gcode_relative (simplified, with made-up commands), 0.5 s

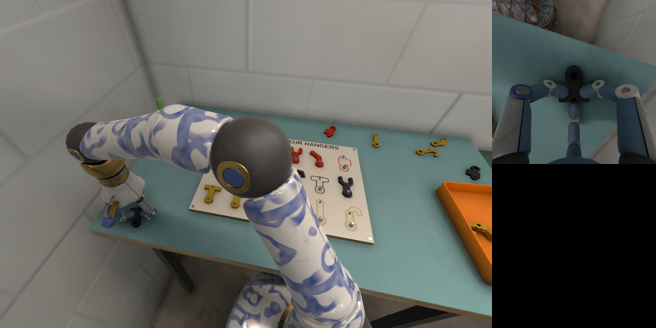R 325 433 981, 0 0 -100, 43 90 0, 21, tips 0 -18 133, 15 9 133, -17 9 133. Base. Camera 19 151 1509, 67 0 -74, -1 -100 0

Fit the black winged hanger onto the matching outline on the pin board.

G91 G1 X0.4 Y0.1 Z0.6 A0.0 B0.0 C0.0 S3.3
M100 (thumb) 0.0 7.3 -3.4
M100 (index) -7.8 -4.6 -5.9
M100 (middle) 10.2 -5.6 -6.0
